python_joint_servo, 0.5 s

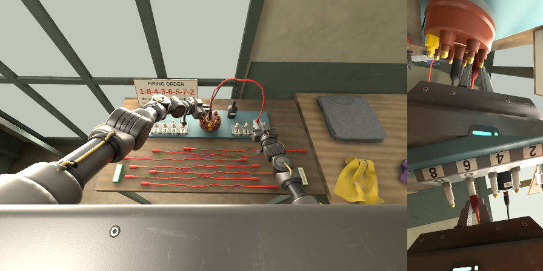R joints 4 12 -12 75 1 -5 14, 608 -276 94, 95 11 -31, -11 99 0, 16. L joints 50 -6 -24 12 -42 -2 -9, 679 -27 121, 42 -73 -55, 87 49 2, 16. Torso joints 920. Base. Head 0 60. Camera 107 2 819, 51 0 -86, 0 -100 0
right.servo_j([0.067, 0.215, -0.213, 1.308, 0.014, -0.090, 0.238])
right.gripper.move(0.016)
left.servo_j([0.874, -0.097, -0.417, 0.218, -0.727, -0.040, -0.158])
left.gripper.move(0.016)
torso.move(0.920)
base.move(0.000, 0.000, 0.000)
head.move(-0.001, 1.048)

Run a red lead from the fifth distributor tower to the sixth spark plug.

right.servo_j([0.085, 0.208, -0.209, 1.256, -0.004, -0.095, 0.237])
right.gripper.move(0.000)
left.servo_j([0.942, -0.104, -1.224, 0.203, -0.492, 0.369, 0.535])
left.gripper.move(0.000)
torso.move(0.917)
